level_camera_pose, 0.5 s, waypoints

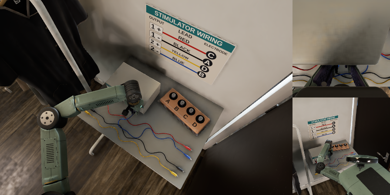R -57 966 383, 0 100 0, 83 0 -56, 12. Base. Camera 1020, 0 90 43, 100 0 0
R486741346500600500583500444012 B500500500

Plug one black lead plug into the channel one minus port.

R485740345500600500583500444028
